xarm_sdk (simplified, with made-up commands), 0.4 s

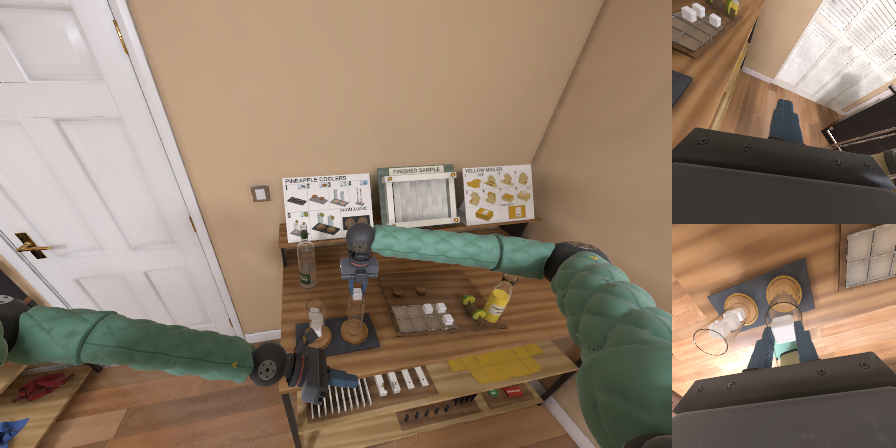R 643 -208 234, 0 0 -100, -15 -99 0, 28. L 406 -123 192, -23 -91 -35, -94 12 31, 0. Base. Camera 152 -23 802, 83 -19 -52, -22 -97 0
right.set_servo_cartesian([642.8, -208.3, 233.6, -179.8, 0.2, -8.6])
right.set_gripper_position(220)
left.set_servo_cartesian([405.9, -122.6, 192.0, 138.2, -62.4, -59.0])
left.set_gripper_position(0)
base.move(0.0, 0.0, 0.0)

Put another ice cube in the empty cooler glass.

right.set_servo_cartesian([643.6, -207.0, 234.0, -179.8, 0.2, -8.6])
right.set_gripper_position(143)
left.set_servo_cartesian([406.4, -122.1, 191.8, 138.2, -62.4, -59.0])
left.set_gripper_position(2)
